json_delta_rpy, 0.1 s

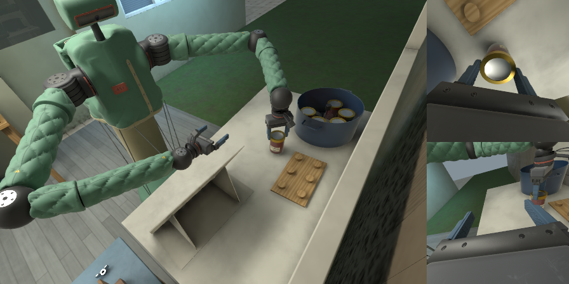R 602 142 992, -17 98 -14, 99 17 0, 110. L 753 387 886, 0 0 -100, -58 -82 0, 71. Base. Camera 1180 -261 1621, -60 40 -70, 66 74 -14

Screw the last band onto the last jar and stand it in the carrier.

{"left": {"rotation": {"roll": -0.1, "pitch": 0.1, "yaw": -11.8}, "grip": 0.55}}
